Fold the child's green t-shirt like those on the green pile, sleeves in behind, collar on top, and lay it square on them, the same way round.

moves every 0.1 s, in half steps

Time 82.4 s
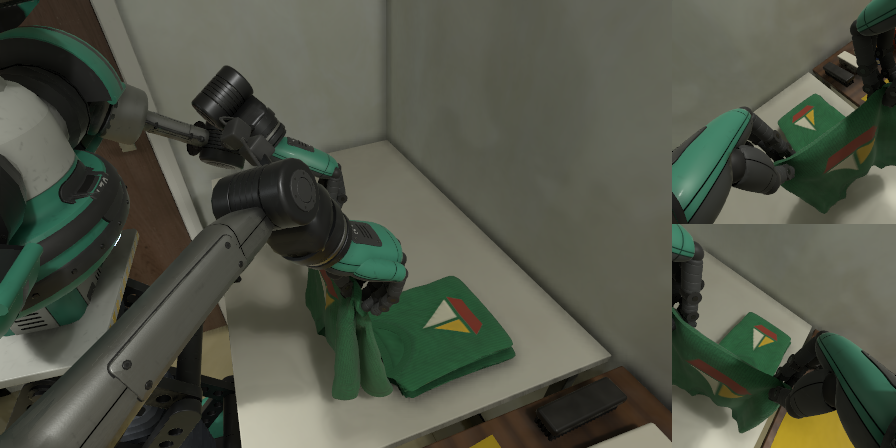C538 R498583327486598513591507542001t517536625i522552626m504551625r487547622l472549609e448534231 L486583362503598483402500483003t511464625i522447626m503445626r487451622l473451609e431581432

hold
hold
hold
hold
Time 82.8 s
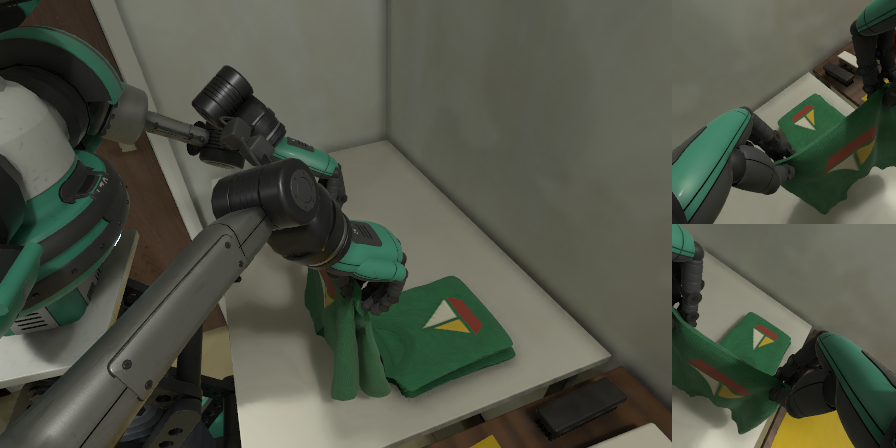C538 R498583327486598513591507542001t517536625i522552626m504551625r487547622l472549609e448534231 L486583362503598483402500483003t511464625i522447626m503445626r487451622l473451609e431581432

hold
hold
R500504500e500510500 L498504500e502510496
R500518500e502538500 L500518500e499540484
R500536500e504570498 L500536500e496572470
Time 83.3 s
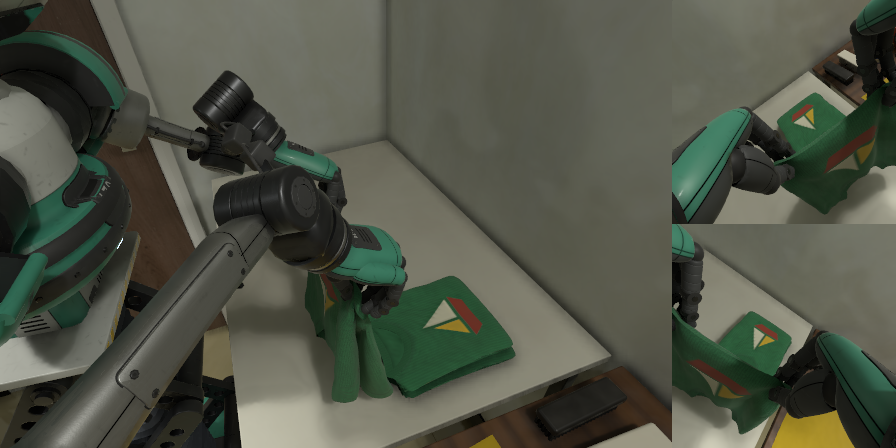C538 R497586327486598512591507542001t517536625i522552626m504551625r487547622l472549609e449536231 L485585362503598483402500483003t511464625i522447626m503445626r487451622l473451609e431584431

R502548500e506584500 L502548500e494586464
R502550498e504582500 L502548500e494586462
R500540500e504574500 L500540500500500500500e498578462
R498520500e504558500 L496522500e498562460
